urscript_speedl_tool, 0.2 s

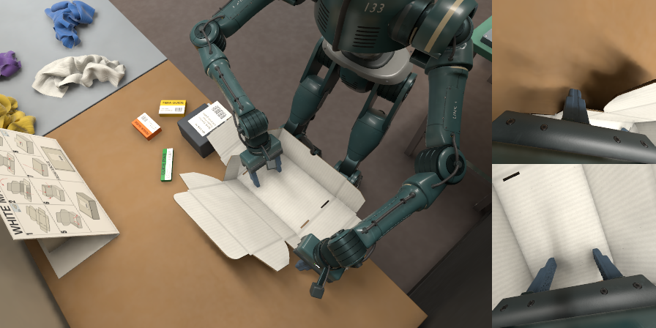R -2 984 499, 15 97 -21, -81 0 -59, 69. L 77 956 229, -38 92 6, -73 -34 59, 0. Base. Camera 1001, -6 88 48, 100 7 0

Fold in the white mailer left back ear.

speedl(in_tool([0.000, 0.000, 0.003, 0.00, 0.00, 0.00]), a=5) # right
rq_move(94) # right
speedl(in_tool([-0.074, -0.005, 0.022, 0.06, -0.13, 0.02]), a=5) # left
rq_move(255) # left
set_base([0.000, 0.000, 0.00])
